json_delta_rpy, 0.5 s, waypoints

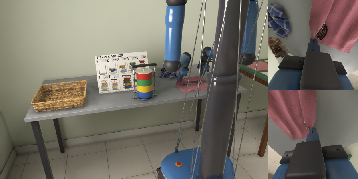R 376 -143 67, 25 0 -97, 97 -1 25, 2. L 382 41 61, 40 0 -91, -91 1 -40, 2. Base. Camera -1108 702 715, 89 -17 -42, -21 -98 -4

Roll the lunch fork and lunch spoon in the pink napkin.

{"right": {"position": {"x": -39.8, "y": -0.2, "z": -37.4}, "rotation": {"roll": -0.3, "pitch": -5.3, "yaw": 0.0}, "grip": 0.04}, "left": {"position": {"x": -35.6, "y": 0.0, "z": -28.0}, "rotation": {"roll": -0.4, "pitch": -11.0, "yaw": -0.3}, "grip": 0.01}, "base": {"forward": 0.1, "left": 0.1, "turn_left": 0.0}}
